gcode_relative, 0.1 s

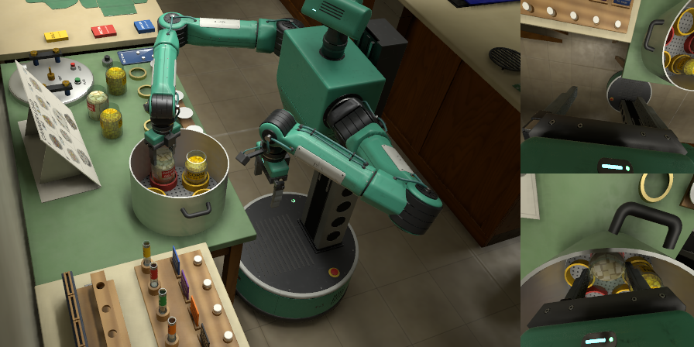R 580 -41 136, 0 0 -100, -90 -43 0, 67. L 403 350 345, 0 0 -100, -1 -100 0, 110. Base. Camera 906 1202 1392, -34 -61 -71, -92 38 12

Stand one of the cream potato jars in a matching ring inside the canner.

T1 G91 G1 X0.5 Y0.6 Z-3.0 A0.4 B0.1 C0.0 S80.7
